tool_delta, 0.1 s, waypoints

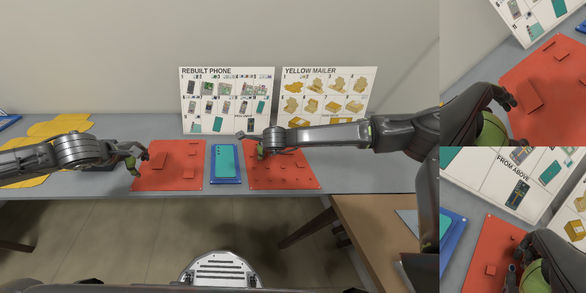R 174 486 416, 1 100 2, 27 -2 96, 10, tips 17 30 106, 18 65 107, 6 43 75, -10 40 66, -21 39 59. L -278 424 308, 1 100 0, 2 0 -100, 54, tips 15 -12 125, 23 -82 126, 7 -81 125, -10 -41 66, -22 -39 60. Base. Camera 486, 0 73 69, 100 0 0

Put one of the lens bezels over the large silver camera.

R499500503500500500499t500500499i500500500m500500499r500500498l500500500 L500500500500500499499t500500500i500500500m500499500r500501500l500500500 B500500500
